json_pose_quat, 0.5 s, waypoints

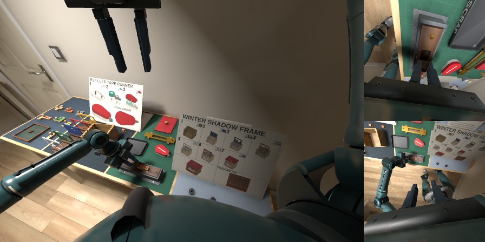R 352 -9 536, 1 0 -100, -21 -98 -1, 34. L 443 109 73, -8 -38 -92, 82 -56 16, 15. Base. Head -17 43. Camera 109 -24 609, 70 -21 -68, -29 -96 0
{"right": {"position": [0.352, -0.009, 0.536], "rotation": [0.003, -0.994, 0.105, -0.003], "gripper": 0.034}, "left": {"position": [0.443, 0.109, 0.073], "rotation": [0.153, 0.873, 0.446, -0.123], "gripper": 0.015}, "base": [0.000, 0.000, 0.000], "head": [-0.295, 0.751]}

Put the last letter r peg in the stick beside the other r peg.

{"left": {"position": [0.441, 0.110, 0.065], "rotation": [0.154, 0.873, 0.446, -0.124], "gripper": 0.008}}
